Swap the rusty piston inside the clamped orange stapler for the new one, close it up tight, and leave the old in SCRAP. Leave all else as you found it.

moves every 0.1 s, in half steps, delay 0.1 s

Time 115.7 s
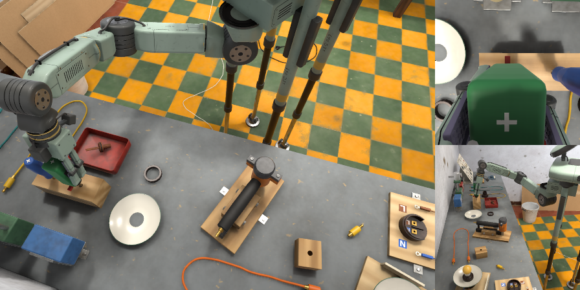C563 R402666320494597476404501527042e428640416

hold
hold
hold
hold
hold
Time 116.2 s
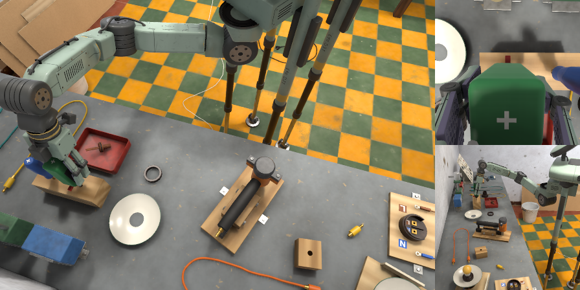C563 R402665320494597476404501527065e428640416

hold
hold
hold
R497502501
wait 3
R504492512
R508482526
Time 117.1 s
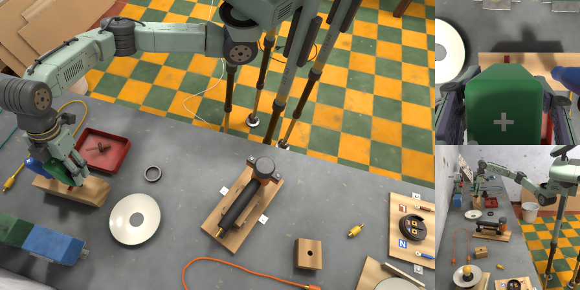C563 R402666321494597476404501527065e428640417

R512470545
R516462561500500500540
R519456572500500500540e503476565
R522454576500500500540e509456573
R521456574503500499536e512460568
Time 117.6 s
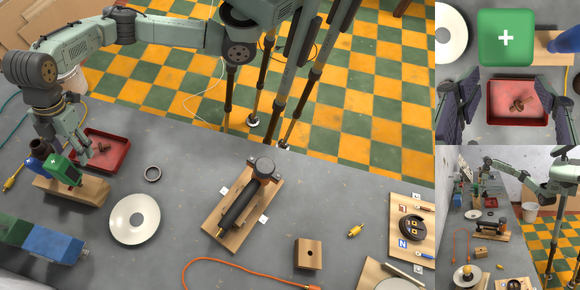C563 R406658333494597475404501527072e428637428

R518462563e516462559
R512472545e515464544
R507482527e514472532
R502492513
R501498503
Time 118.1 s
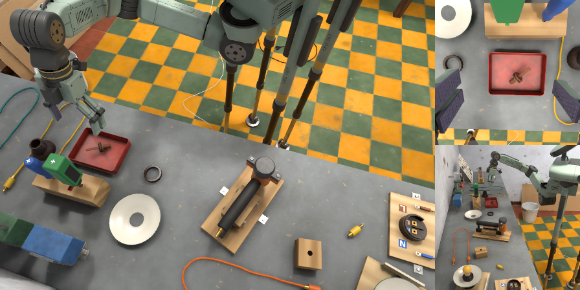C563 R410648348493597476404500527108e431628442

hold
hold
hold
hold
hold
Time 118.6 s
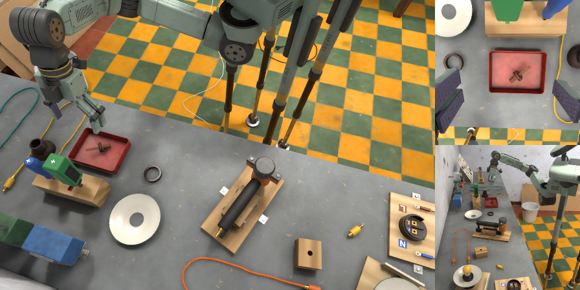C563 R410648348494597476404501527108e432627443

hold
hold
hold
hold
hold
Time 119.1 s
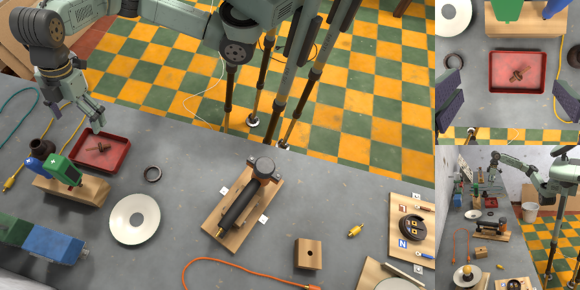C563 R410648348494597476404501527108e432627443

done
